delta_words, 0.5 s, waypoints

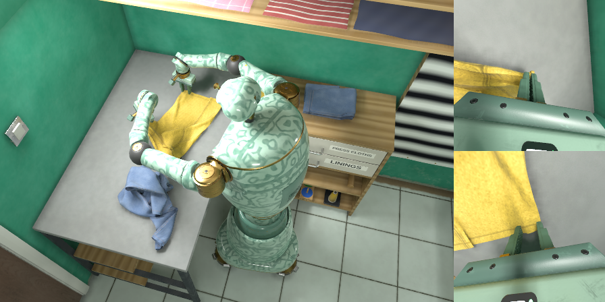R -251 1481 1331, 0 100 0, -90 0 43, 30. L -450 1428 1091, -37 92 15, -51 -34 79, 3. Base. Camera 1501, -2 84 54, 100 2 0

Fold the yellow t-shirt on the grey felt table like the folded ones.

R down 4 L right 0 open 3 B500500500
